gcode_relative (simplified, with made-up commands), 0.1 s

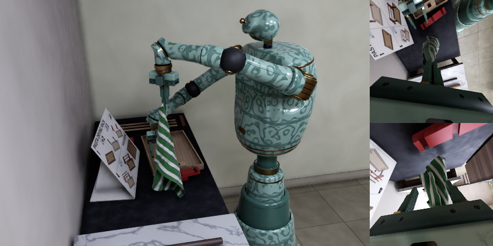R 506 -127 164, 15 82 -56, -98 18 0, 70. L 509 0 478, 0 1 -100, -71 70 1, 2. Base. Camera 924 1334 1002, -32 -85 -41, -93 36 -3

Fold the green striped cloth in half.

T2 G91 G1 X0.0 Y0.0 Z0.0 A0.0 B0.0 C0.0 S0.0
